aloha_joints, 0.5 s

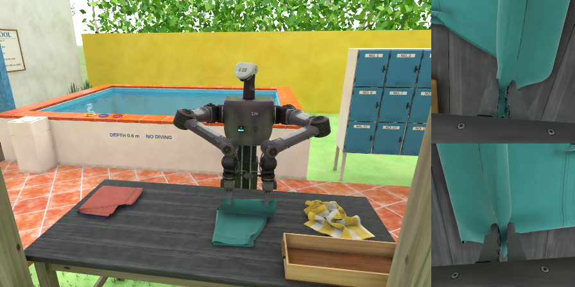R joints 100 25 -116 100 -65 -1 74, 480 -91 127, 10 0 -100, 100 0 10, 9. L joints 94 28 -109 100 -71 -5 71, 479 96 127, 10 0 -99, -99 0 -10, 10. Torso joints 784. Base. Camera 1768 -38 898, -94 -9 -34, -9 100 -1
[1.635, 0.487, -1.897, 1.737, -1.237, -0.094, 1.245, 0.09, 1.737, 0.437, -2.029, 1.746, -1.135, -0.017, 1.290, 0.08, 0.784, 0.000, 0.000, 0.000]

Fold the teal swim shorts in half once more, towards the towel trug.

[1.572, 0.387, -1.923, 1.451, -1.195, -0.008, 1.077, 0.06, 1.656, 0.336, -2.054, 1.460, -1.098, 0.079, 1.134, 0.07, 0.784, 0.000, 0.000, 0.000]
